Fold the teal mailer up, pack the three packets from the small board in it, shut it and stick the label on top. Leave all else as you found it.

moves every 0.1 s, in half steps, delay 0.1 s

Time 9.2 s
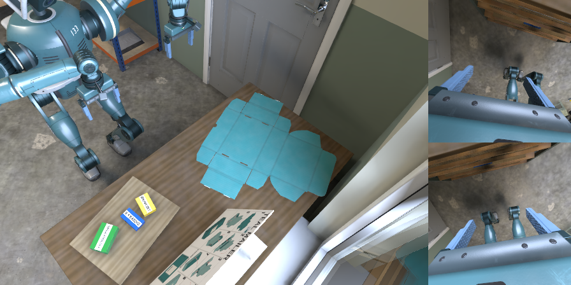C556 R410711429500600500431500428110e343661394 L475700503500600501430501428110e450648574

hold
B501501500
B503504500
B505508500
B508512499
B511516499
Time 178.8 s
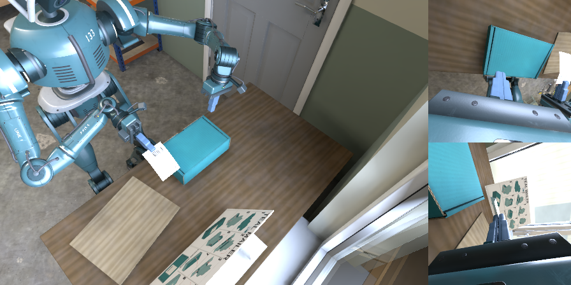C556 R462711389573524436517403482000e378712368 L507705428482597482431474433000e501680506

R561510571e566508561 L509502484504500496500
R557508566e559502563 L517502469506500494500
R550508558 L526504457508500492500
R540508546 L528506453510500490500
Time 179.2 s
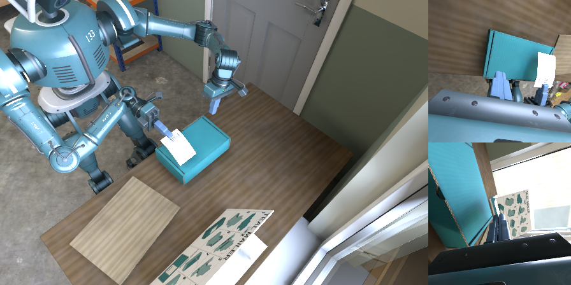C556 R475713404573523436516403484000e391713381 L510706423484598485430478432000e501679497

R527506533 L524504459508502490500
R517502523 L515502471504502492500
L509502486
R502502502
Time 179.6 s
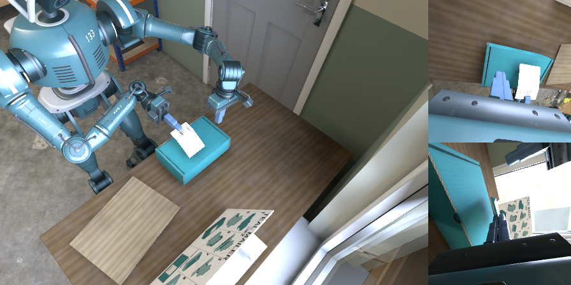C556 R480714411573523436516403483000e395713387 L514707415490599490428486432000e501677489

L500500500
hold
hold
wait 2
L498500502
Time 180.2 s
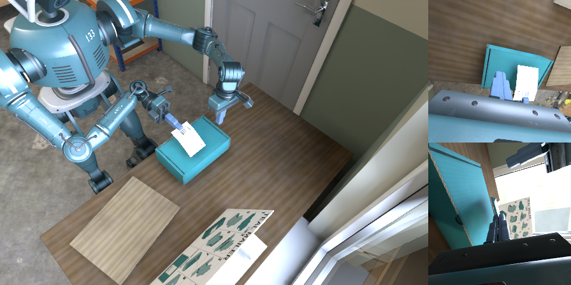C556 R480714411574523436516403483000e395713386 L514707415490599490428486432000e501677489

hold
hold
R500502502 L498500498
R506512506498500498500 L488506490
R514526511 L477512477
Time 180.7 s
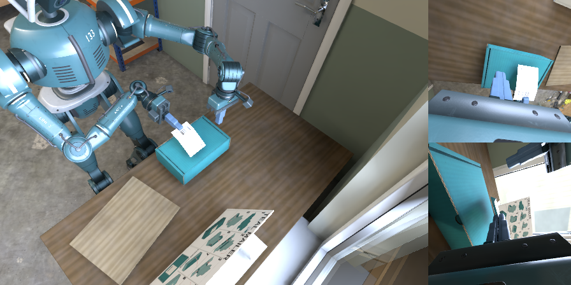C556 R481715411574523436516403484000e395714387 L514707415490599490428486432000e501678488

R517532513498500498500 L464520462
R517534513 L452526454
R512534508 L450528454
R508530506 L456524458
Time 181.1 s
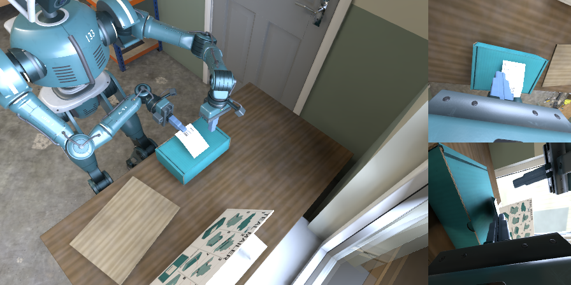C556 R484722413574521436515402485000e396715391 L505712407490599490428486432000e499681481

R504526502 L467518467
R502524500 L477516477
R500516498 L486530489
L496546498
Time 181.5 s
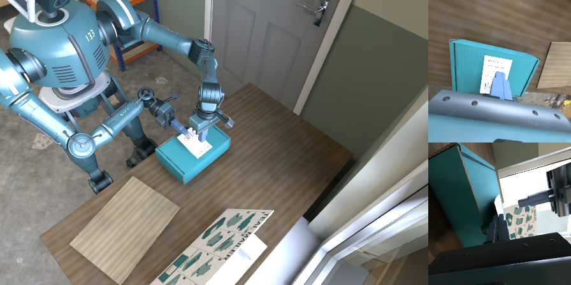C556 R485728414574521436515402485000e395717393 L499716400490599490428486432000e497684477

L500552500
L500550500e498514508
L500540500
L502530502
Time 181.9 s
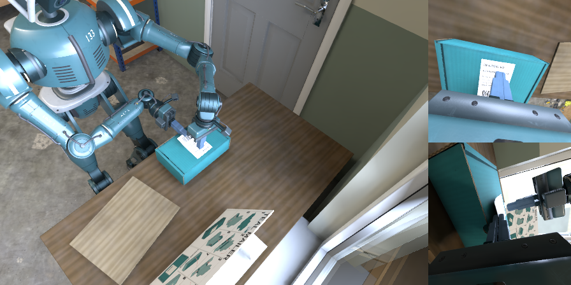C556 R485728414574521436515402485000e395717392 L498727400490599490428486432000e497687479

L502516502
hold
hold
R500496500500500500510
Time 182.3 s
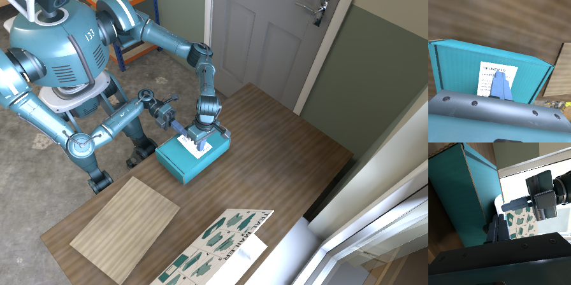C556 R485728414574521436514402485000e395717392 L498729400490599490428486432000e496688479

R500492500500500500515
R500490500
R496492502e506494496
R480494511
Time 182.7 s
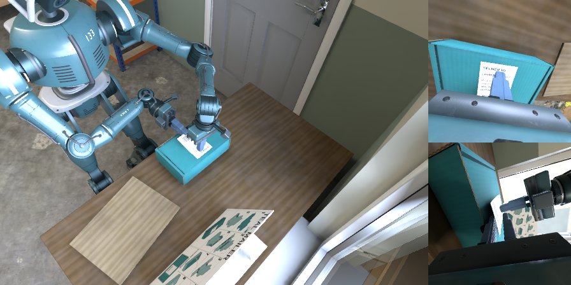C556 R485726414574521436514402485015e395716392 L498729400490599490428486432000e496688479

R463494518
R453490514
R448488500502502502505
R445482470506502508500
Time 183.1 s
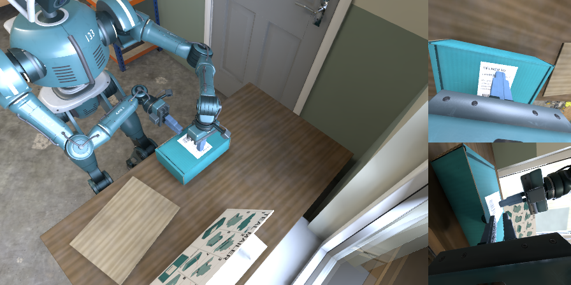C556 R476724416574521436515402484015e392718389 L498729400490599490428486432000e496688479

R444476442512500510510
R445472426512500510500e453490426
R445472424512502510503e453484428
R451474430512502510500
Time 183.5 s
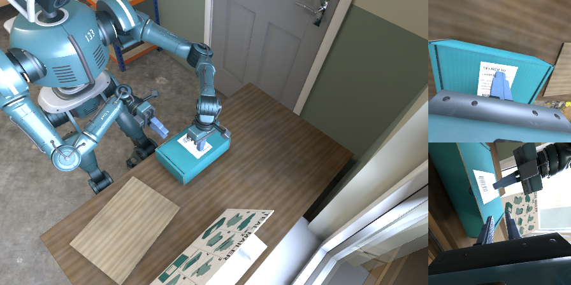C556 R463719404572531438522405477028e382716375 L498729400490599490428486432000e496688479

R458478440510500510500
R470484457506500506500
R481488471504502504500 L500506502
R491494486 L500494502
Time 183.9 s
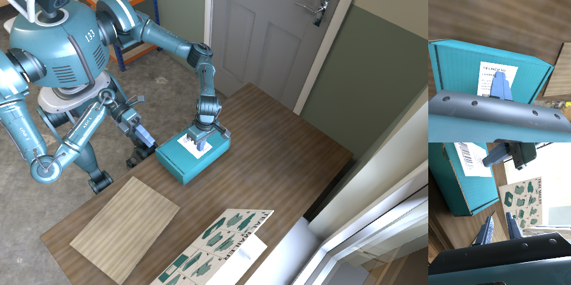C556 R455714393570540441528408471028e374714367 L498729400490599490428486432000e496688479

L496480506
L481478519
L469488531
L471504529
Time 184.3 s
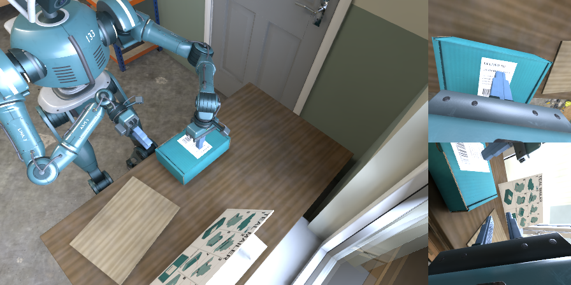C556 R454714392569541440528409470028e374714367 L496726403490599490428486432000e497688483

L479514521
L490522512
L496524504
L498516500
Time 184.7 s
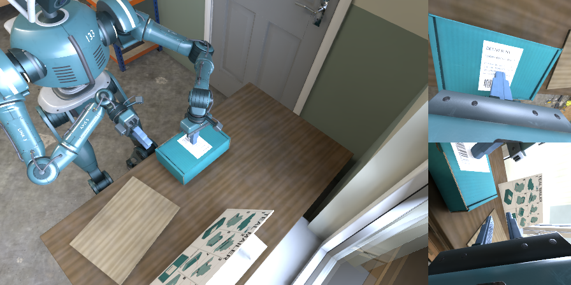C556 R454714392569541440528409471028e374714367 L492729407490599490428486432000e497690486

L500506500
L498492502
L494478506
L481478517
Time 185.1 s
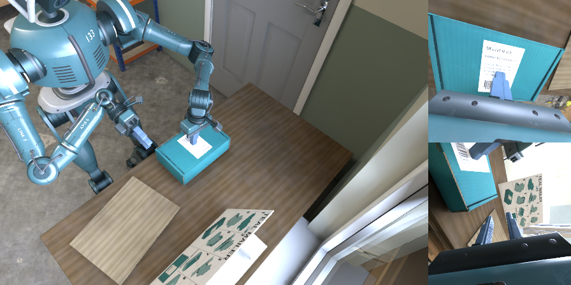C556 R454714392569541440528409470028e374714367 L492728407490599490428486432000e498689486

L471490531500500502500
L471504531
L479514521
L490522512
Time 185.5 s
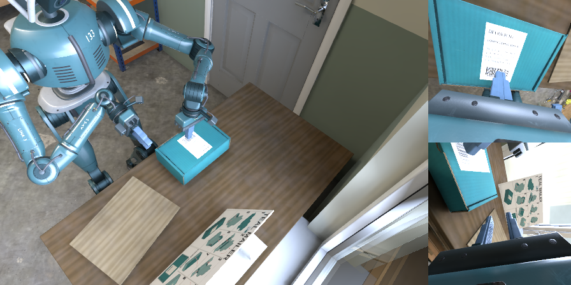C556 R454714392569541440528409471028e374714367 L486727413490599490428486432000e498691491

L496524504
L500516500
L500508500
R502502498
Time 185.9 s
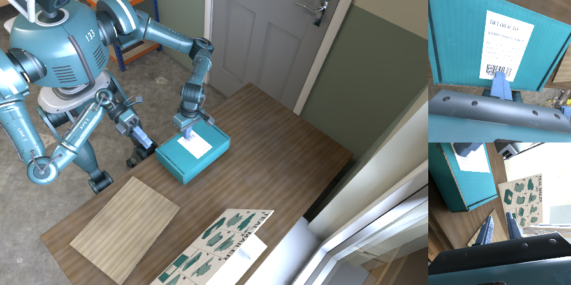C556 R454714392569540440528409471028e374714367 L485730414490599490428486432000e498692492

hold
hold
hold
R497494480498500500505 L500488500
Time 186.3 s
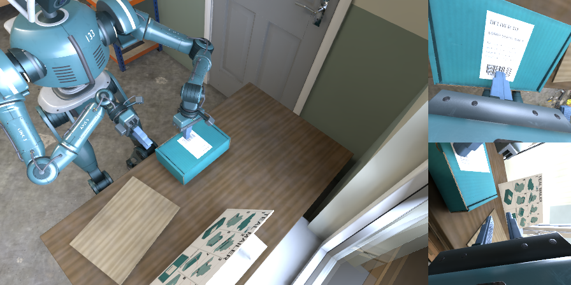C556 R454714392569540440528409471028e374714367 L485730414490599490428486432000e498692492

R494488456498500498512 L502468502502500500510
R491482432498500496500 L510454510500500500507e510474506
R487478417496500496508 L519454525500500500515
R488476413494500496500 L534456547
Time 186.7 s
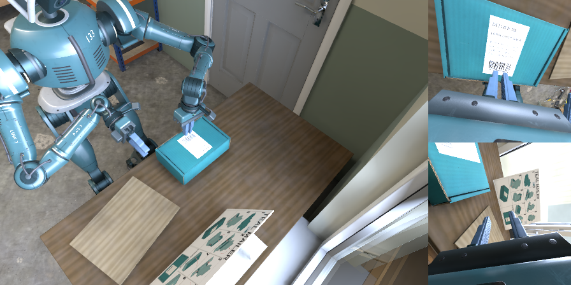C556 R452710378570538439526407473048e364710359 L487721417490599491428486431006e499687494

R489478419496500496500 L545458564500500500521
R491484438498500496500e453470470 L551460572
R494490460498500498500e469478481 L553460574500500500515
R497494480 L555460574
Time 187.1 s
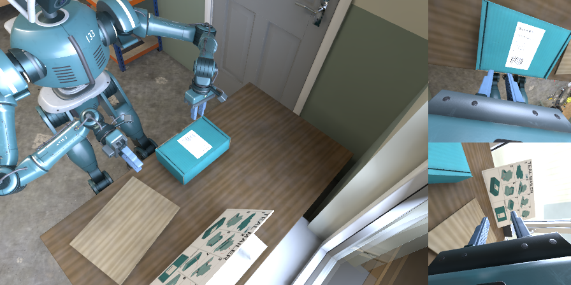C556 R450707364571534439524406475048e354704353 L498712432490599490428486432035e500682508

R498498494498500500503 L553460572500500500511
L545466562
R500502500500500500500 L538472552502500500503
L526480537
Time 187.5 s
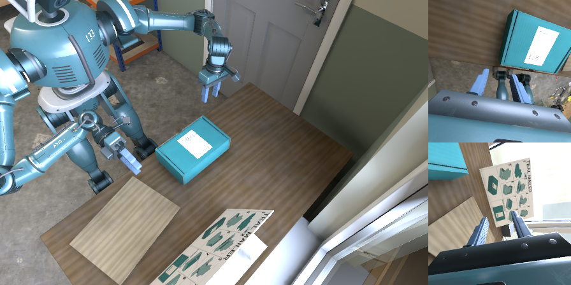C556 R450706363571534438524406475051e353704352 L508704446490599490428486432050e499677520

L517488523
L508494510
hold
L500500500
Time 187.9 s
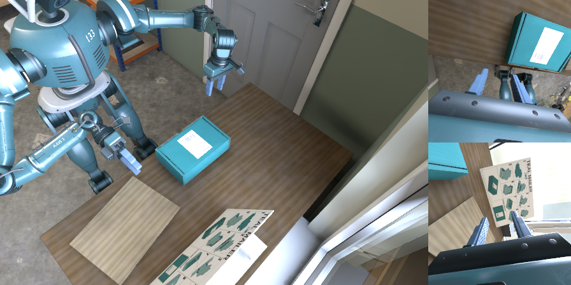C556 R450707363571534438524406475051e353704352 L510703449490599491428486432050e499676522

hold
hold
hold
hold
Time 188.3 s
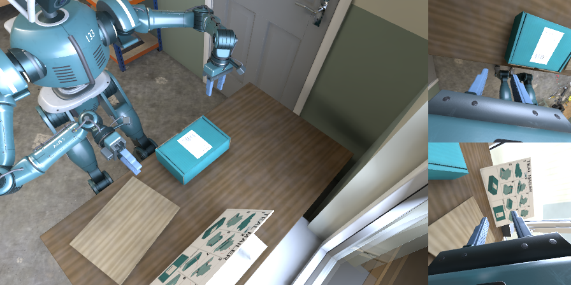C556 R450707363571534438524406475051e353704352 L510703449490599491428486432050e499676522

hold
hold
hold
hold
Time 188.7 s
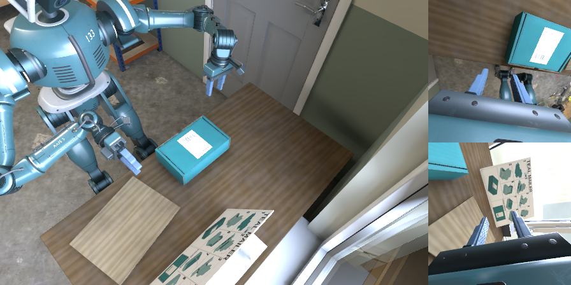C556 R450707363571534438524406475051e353704352 L510703449490599491428486432050e499676522

done
